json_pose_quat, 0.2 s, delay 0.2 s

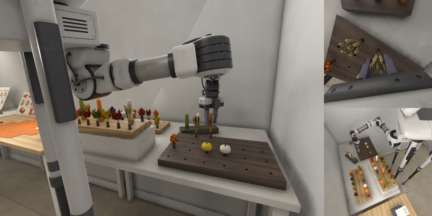R 732 -130 123, 0 0 -100, 93 -36 0, 35. Base. Camera 49 -531 382, 65 72 -23, 73 -68 -5
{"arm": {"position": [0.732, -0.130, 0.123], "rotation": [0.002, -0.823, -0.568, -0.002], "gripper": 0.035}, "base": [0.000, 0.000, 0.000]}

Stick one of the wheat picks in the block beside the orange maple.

{"arm": {"position": [0.733, -0.131, 0.157], "gripper": 0.030}}
